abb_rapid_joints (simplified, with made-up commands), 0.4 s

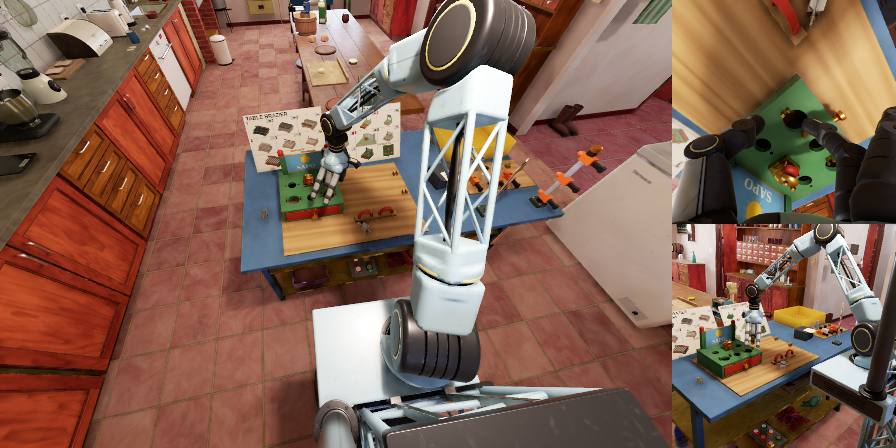R joints 15 38 31 104 -27 45 -110, 709 96 158, 0 0 -100, -76 65 0, 50, tips 0 -38 176, 30 124 157, 0 36 178, -30 125 157. Torso joints 560. Base. Camera 11 194 860, 57 -8 -82, -14 -99 0
MoveAbsJ [15.0,38.0,31.3,104.0,-26.6,45.4,-109.5], v10, fine, tool0;
g_MoveTo 50.3;
Set_thumb [0.0,-38.1,175.6];
Set_index [30.3,124.4,157.4];
Set_middle [0.0,35.5,177.9];
Set_ring [-30.3,124.7,156.9];
Set_torso [559.7];
Set_base [0.0,0.0,0.0];

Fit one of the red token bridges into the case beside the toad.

MoveAbsJ [28.2,37.4,37.5,114.8,-35.6,40.4,-139.7], v300, fine, tool0;
g_MoveTo 50.2;
Set_thumb [0.0,-38.2,175.6];
Set_index [30.3,124.3,156.4];
Set_middle [0.0,35.4,177.8];
Set_ring [-30.3,124.5,157.7];
Set_base [0.1,0.0,0.0];
